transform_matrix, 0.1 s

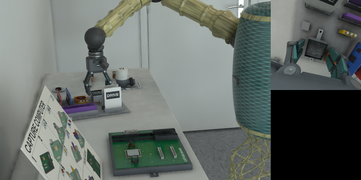R 729 -236 57, 0 -1 -100, 98 20 0, 76. Camera 766 1522 626, -11 -94 -31, -99 12 -3
matrix: -0.195 0.981 0.001 0.729 0.981 0.195 -0.007 -0.236 -0.008 0.000 -1.000 0.057; gripper: 0.076

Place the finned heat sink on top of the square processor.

matrix: -0.195 0.981 0.003 0.728 0.981 0.195 -0.006 -0.237 -0.007 0.001 -1.000 0.045
